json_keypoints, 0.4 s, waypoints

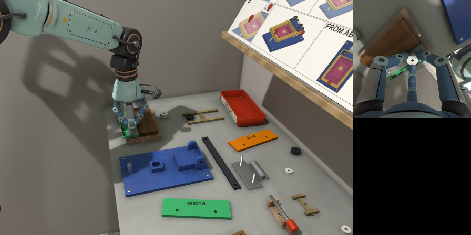R 415 130 50, 0 0 -100, -99 -11 0, 20, tips 0 -18 146, 16 9 146, -15 9 146. Base. Camera 145 -558 523, 45 72 -53, 85 -53 0
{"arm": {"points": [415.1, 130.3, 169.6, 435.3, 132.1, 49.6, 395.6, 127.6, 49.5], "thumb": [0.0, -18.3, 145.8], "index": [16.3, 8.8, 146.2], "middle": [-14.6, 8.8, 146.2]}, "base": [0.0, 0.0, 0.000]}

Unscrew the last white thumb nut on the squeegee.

{"arm": {"points": [415.2, 129.9, 170.5, 428.0, 132.3, 50.5, 403.3, 126.8, 50.5], "thumb": [0.0, -6.6, 140.4], "index": [0.4, -1.0, 136.9], "middle": [2.1, 2.1, 137.3]}, "base": [0.4, 0.1, 0.000]}
